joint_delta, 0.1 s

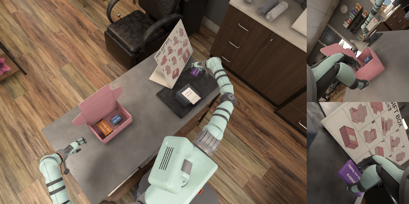R joints 20 84 -11 51 125 -65 -37, 448 -711 80, 3 -17 -98, 98 19 0, 47, tips 13 7 105, 18 67 105, 3 68 105. L joints 46 53 -20 82 141 -88 -37, 538 215 130, 7 -42 -90, -15 89 -43, 40, tips 13 -13 105, 18 -65 105, 3 -65 105. Torso joints 238. Base. Camera 76 171 1252, 30 -35 -89, -70 -71 4

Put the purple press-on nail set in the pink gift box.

R444562517604505526586485t501515499i500490499m500495499 L501500500500500500501500t500501500i500501500m500501500 B500500500
